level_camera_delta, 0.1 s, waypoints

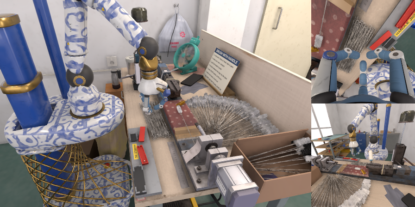R -22 428 653, 3 100 3, -98 3 -20, 19, tips 0 -17 133, 15 8 133, -15 9 133. Camera 1294, -1 52 85, 100 1 0

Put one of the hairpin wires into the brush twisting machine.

R500504498499499501501t500500500i500501501m500500500
